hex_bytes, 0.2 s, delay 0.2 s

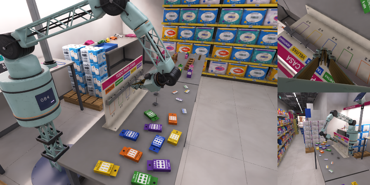R -37 526 1015, -65 48 59, -37 49 -79, 3. Base. Camera 1574, -1 50 87, 100 1 0

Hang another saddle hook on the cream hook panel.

800800800800800800D58800800800
